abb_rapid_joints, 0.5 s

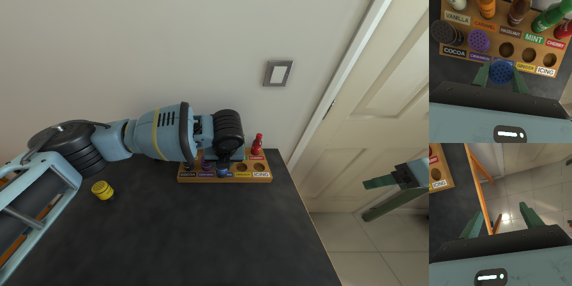R joints 104 97 -68 133 89 -83 36, 376 -427 1040, 34 1 -94, 0 -100 -1, 79. L joints 110 10 -87 97 67 -92 86, 505 -25 965, 34 1 -94, 0 -100 -1, 43. Torso joints 434. Base. Head 0 42. Camera 182 0 1352, 74 0 -67, 0 -100 0
T_ROB_R: MoveAbsJ [104.5,97.0,-67.6,132.6,88.7,-82.6,36.3], vmax, fine, tool0;
T_ROB_R: g_MoveTo 79.1;
T_ROB_L: MoveAbsJ [109.8,9.7,-87.1,96.8,66.8,-91.8,86.2], vmax, fine, tool0;
T_ROB_L: g_MoveTo 43.2;
Set_torso [434.2];
Set_base [0.0,0.0,0.0];
Set_head [0.1,42.0];

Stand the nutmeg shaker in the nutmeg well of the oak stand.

T_ROB_R: MoveAbsJ [104.5,97.0,-67.6,132.6,88.7,-82.5,36.3], vmax, fine, tool0;
T_ROB_L: MoveAbsJ [108.7,5.4,-87.1,83.3,65.5,-87.7,77.8], vmax, fine, tool0;
T_ROB_L: g_MoveTo 39.4;
Set_base [-0.2,0.0,0.0];
